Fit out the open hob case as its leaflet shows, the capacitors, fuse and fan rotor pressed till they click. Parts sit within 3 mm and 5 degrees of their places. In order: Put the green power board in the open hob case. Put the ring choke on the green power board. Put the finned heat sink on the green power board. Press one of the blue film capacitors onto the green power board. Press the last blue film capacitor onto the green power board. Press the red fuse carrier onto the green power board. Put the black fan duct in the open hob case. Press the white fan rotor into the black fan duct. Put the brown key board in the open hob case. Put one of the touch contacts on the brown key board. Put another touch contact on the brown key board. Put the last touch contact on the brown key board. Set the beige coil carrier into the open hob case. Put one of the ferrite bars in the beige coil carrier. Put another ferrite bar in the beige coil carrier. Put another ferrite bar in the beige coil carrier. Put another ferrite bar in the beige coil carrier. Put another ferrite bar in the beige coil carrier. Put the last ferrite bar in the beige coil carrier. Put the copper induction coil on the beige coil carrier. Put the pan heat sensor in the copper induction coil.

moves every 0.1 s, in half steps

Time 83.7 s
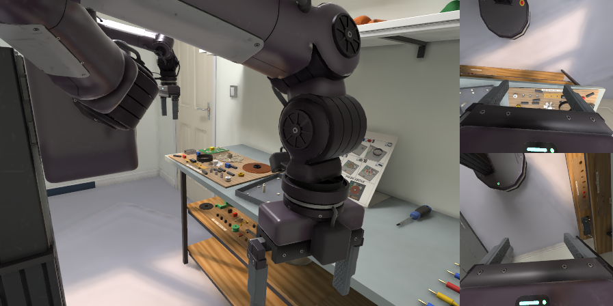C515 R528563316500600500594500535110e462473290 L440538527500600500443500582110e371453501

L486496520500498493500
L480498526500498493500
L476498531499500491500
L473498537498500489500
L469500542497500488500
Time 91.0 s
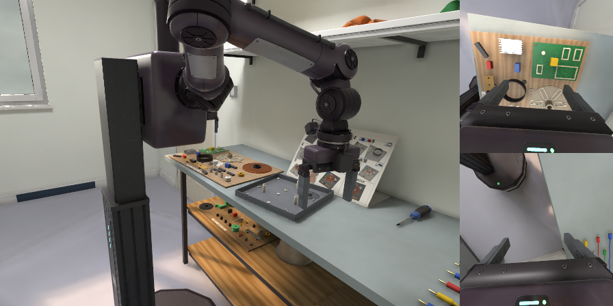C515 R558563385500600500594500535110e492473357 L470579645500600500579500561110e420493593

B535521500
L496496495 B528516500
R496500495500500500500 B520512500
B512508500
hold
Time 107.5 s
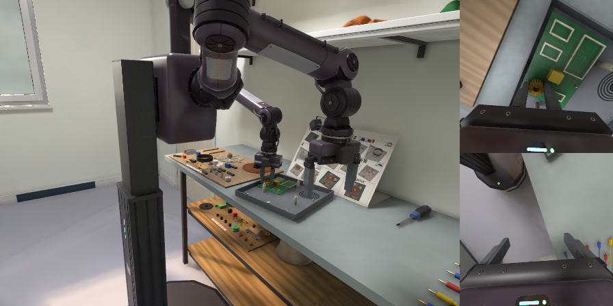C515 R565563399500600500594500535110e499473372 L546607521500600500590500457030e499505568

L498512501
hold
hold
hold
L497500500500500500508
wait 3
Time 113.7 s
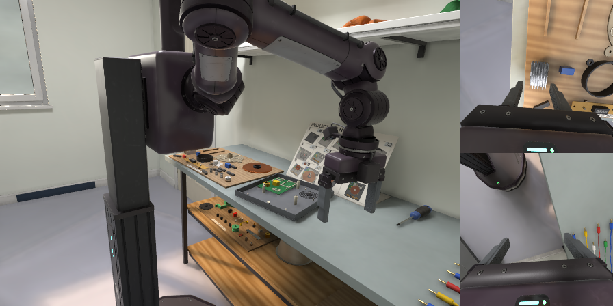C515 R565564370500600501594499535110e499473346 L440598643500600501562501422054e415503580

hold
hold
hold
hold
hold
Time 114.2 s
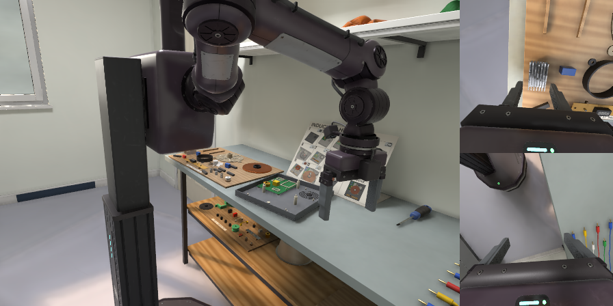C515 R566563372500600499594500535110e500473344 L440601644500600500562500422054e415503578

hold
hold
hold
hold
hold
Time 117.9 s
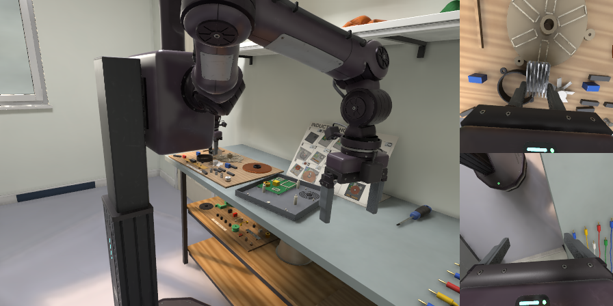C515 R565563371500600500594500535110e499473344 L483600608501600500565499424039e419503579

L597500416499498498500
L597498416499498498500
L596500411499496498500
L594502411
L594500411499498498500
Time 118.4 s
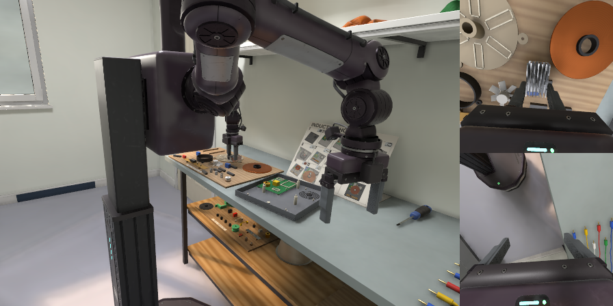C515 R566563371500600500594500535110e499474344 L510601584502600500567498426039e438503580

L592500409499498498500e591502486
L590500409500496497500e591500479
L588500407
L587500405499498498500
L587500405499498498500
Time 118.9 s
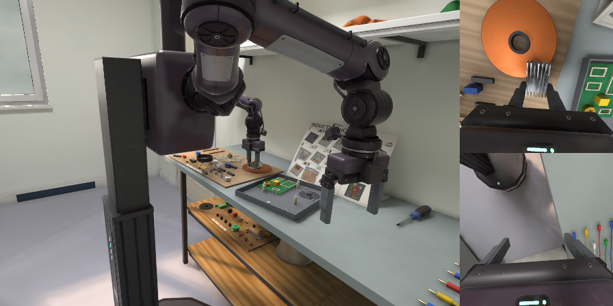C515 R566563371500600500594500535110e499473344 L536601559503600499569497427039e463505573

L586500404499496498500
L583500403
L583498406500498497500
L579500411499498496500
L574500418
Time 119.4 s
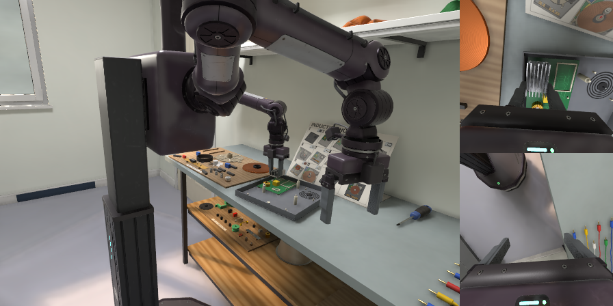C515 R566563370500600500594500535110e499473344 L559602533504600499570496429039e487509556

L560498430499498498500
L546500445
L528508467
L511514485
L502510496500498497500
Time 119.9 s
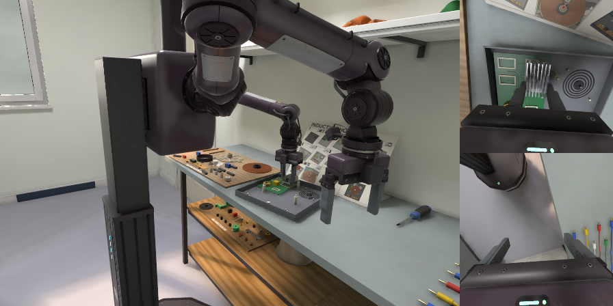C515 R566563370500600500594500535110e499473344 L569604522505600499571496430039e498511542

hold
hold
hold
hold
hold
L496498501
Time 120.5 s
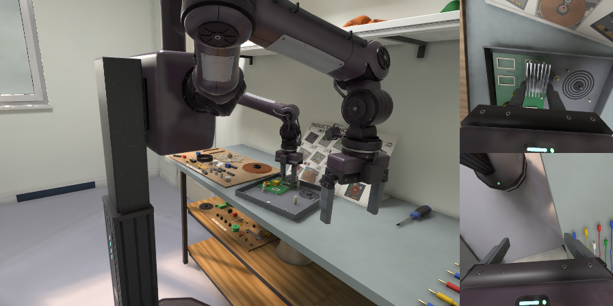C515 R566563370500600500594500535110e499473344 L569604522505600499572495430039e497512542

L494498502
hold
hold
hold
L496506501500502500500
L494512499
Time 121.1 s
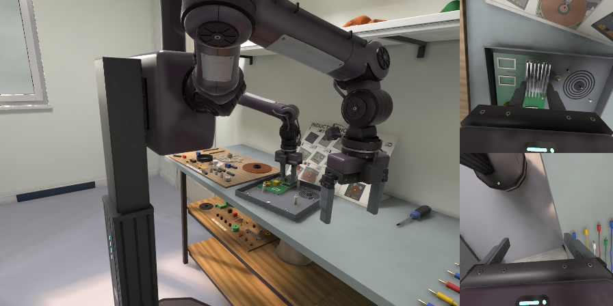C515 R566563371500600500594500535110e499473344 L569605523505600499571495430039e497512542

L494512499
L496508501
L493504500
L490500500
L491502501501500504500
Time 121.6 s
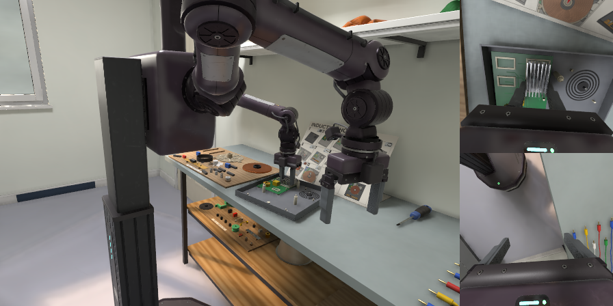C515 R566563371500600500594500535110e499473344 L568607522505600499571495430039e497513543

L497502502503500508500
L498502501503500508500
L500502500
hold
L498500501500500500500
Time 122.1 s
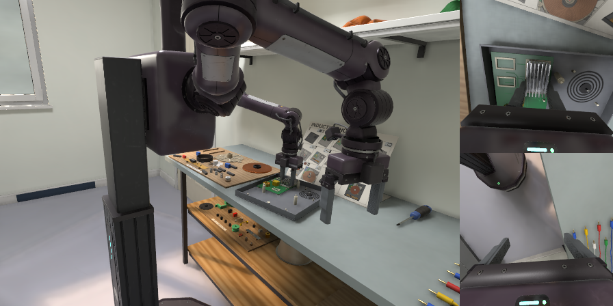C515 R566563370500600500594500535110e499473344 L568608522500600500571500430039e500514537

hold
hold
L497500500500500500510
L497500500500500500508
hold
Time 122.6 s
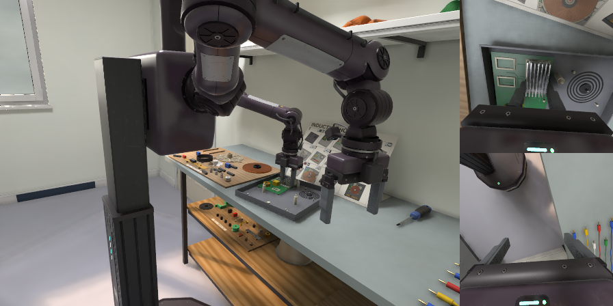C515 R566563371500600500594500535110e499473344 L568608522500600500571500430045e500514537

L496500501
hold
hold
hold
hold
hold
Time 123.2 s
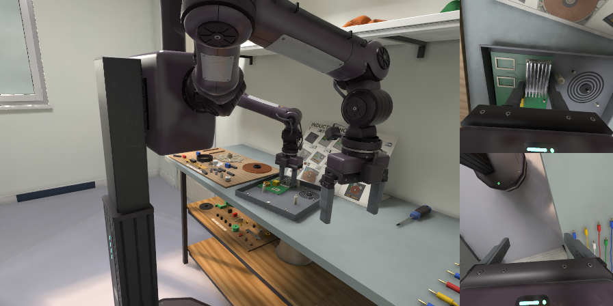C515 R566563371500600500594500535110e499473344 L568608522500600500571500430047e500514537

L497478500
L492456503e495462511
L477440519e487438534
L455440540e470434558
L426464565
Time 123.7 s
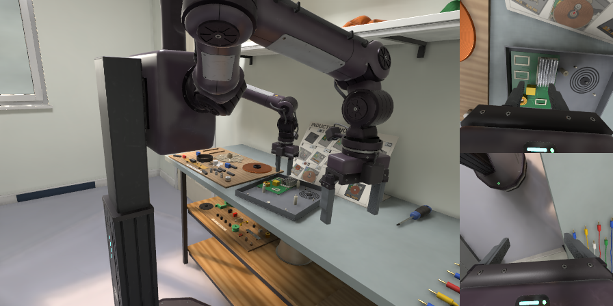C515 R566563370500600500594500535110e499473344 L564597526500600500571500430047e496502545

L406492585500502500496
L400506591
L399506589
L399506589
L401504588500502500500e405492556
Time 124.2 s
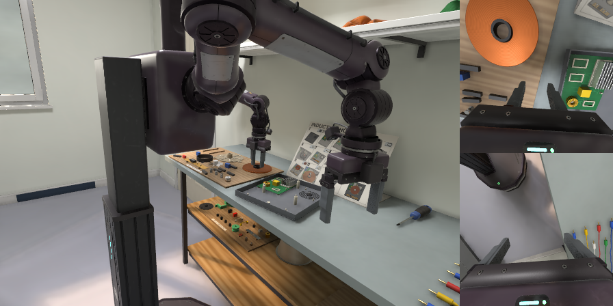C515 R566563371500600500594500535110e499473344 L535597553500600500570500429043e471499569

L401506588e405488546
L400508587
L406510585
L412514580501502502500
L427512567
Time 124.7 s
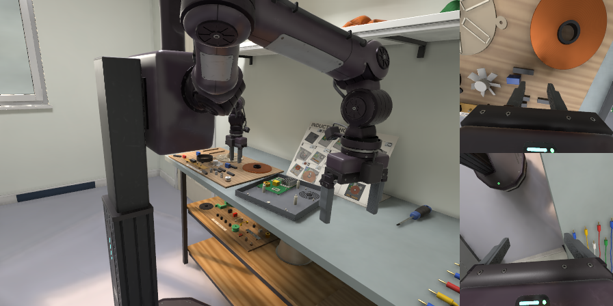C515 R566563371500600500594500535110e499473344 L510600576500600500569500428043e445498579

L440510550
L458508535500500500500
L473506524
L485502513
hold
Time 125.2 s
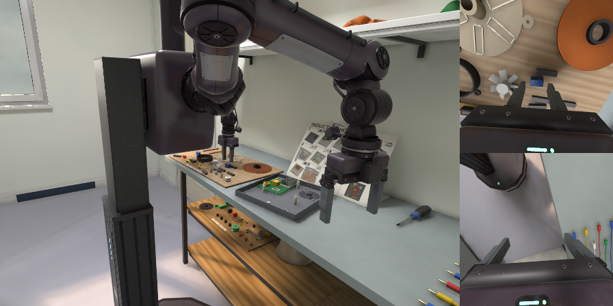C515 R566563371500600500594500535110e499473344 L502602583500600500569500428043e435499580

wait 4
L499500498
hold
hold
hold
L499514498
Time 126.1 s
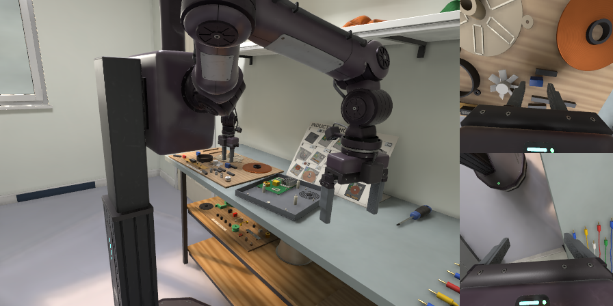C515 R566563371500600500594500535110e499473344 L502602583500600500569500428043e436499580

L497530500e514508500
L498532501e519506499
L498526501
L497514500
hold
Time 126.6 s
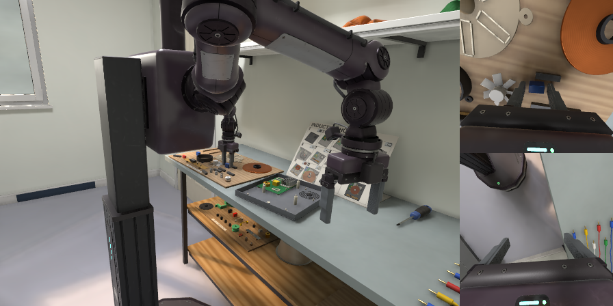C515 R566563371500600500594500535110e499473344 L502609583500600500569500428043e438501580

hold
L499498498500500500460
L499500498500500500460
L498500501500500500460
hold
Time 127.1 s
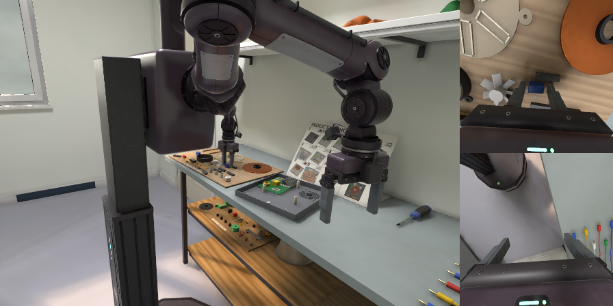C515 R566563371500600500594500535110e499473344 L502609583500600500569500428043e438501580

L497498500500500500460
hold
hold
hold
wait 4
L504482495
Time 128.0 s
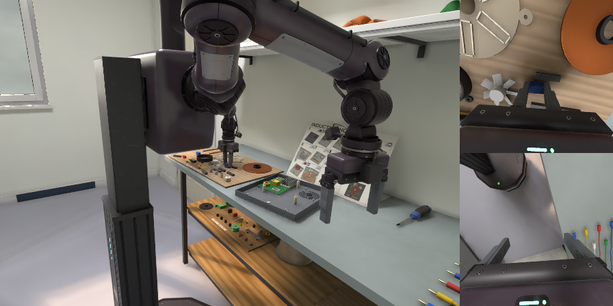C515 R566563371500600500594500535110e499473344 L502609583500600500569500428029e438501580

L514468485499500498500
L539470462500500497500
L566480438501500494500
L584486425503498493500
L593488416503498493500
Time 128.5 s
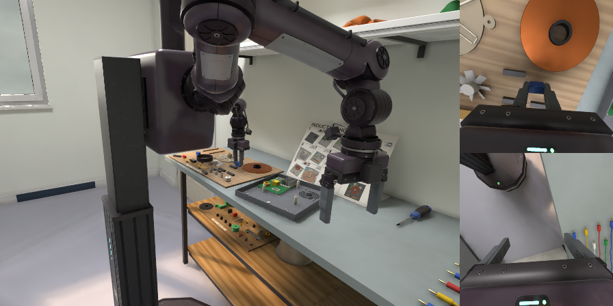C515 R566563371500600500594500535110e499473344 L516603571503600501570498428029e448500578

L594488415503498493500e587498474
Re503502500 L593490416503498490500e590498467
L591488417503500490500
L589488419501500492500
L583492423503498493500
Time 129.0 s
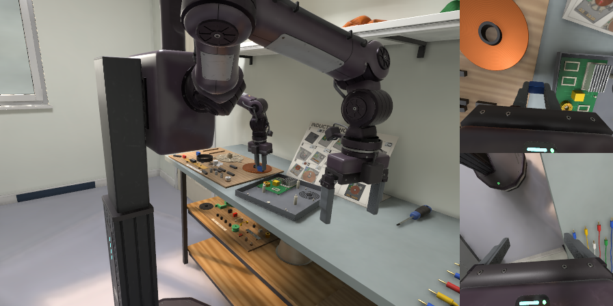C515 R566563370500600500594500535110e499473344 L544600546511599504571495429029e471501569

L578492430503498493500
L564500442501500494500
L546508457501500494500
L525516477
L509520491
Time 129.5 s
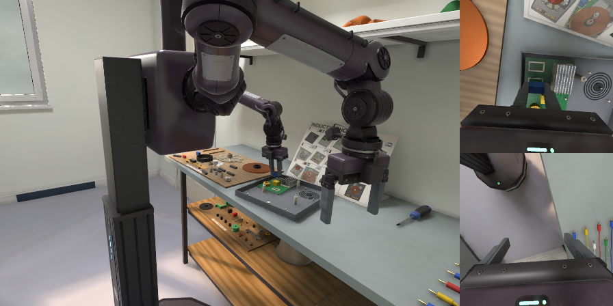C515 R566563370500600500594500535110e499473344 L558602534514599505571494430029e485504558

L499512498
L496504501
hold
hold
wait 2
L497498502
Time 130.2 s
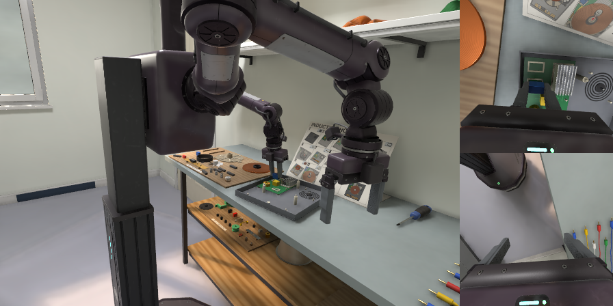C515 R566563371500600500594500535110e499473344 L558603534514599505571493430029e486505558

hold
hold
hold
L497506502
L497514502
L497514500
